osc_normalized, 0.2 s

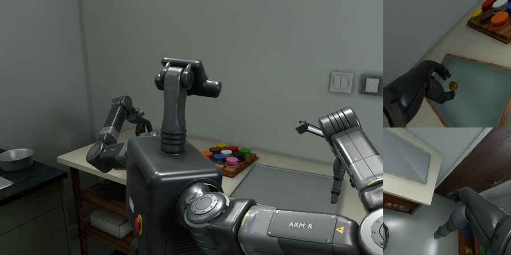R 414 -186 232, 0 0 -100, 94 34 0, 96, tips 15 -12 123, 21 106 124, 4 106 125, -13 107 122, -28 104 102. L 123 775 100, 0 0 -100, -87 -50 0, 38, tips 15 -20 124, 24 -73 126, 6 -73 126, -10 -40 66, -21 -39 60. Base. Camera -221 -781 646, 34 89 -29, 93 -36 -1

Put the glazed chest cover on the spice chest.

[0.000, 0.000, 0.000, 0.000, 0.000, 0.000, -1.00, 0.000, 0.000, 0.000, 0.000, 0.000, 0.000, 0.000, 0.000, 0.000, 0.000, 0.000, 0.000, 0.000, 0.000, 0.000, 0.003, -0.003, -0.119, 0.000, 0.000, 0.000, 0.21, 0.000, 0.000, 0.000, 0.000, 0.000, 0.000, 0.000, 0.000, 0.000, 0.000, 0.000, 0.000, 0.000, 0.000, 0.000, 0.000, 0.000, 0.000]
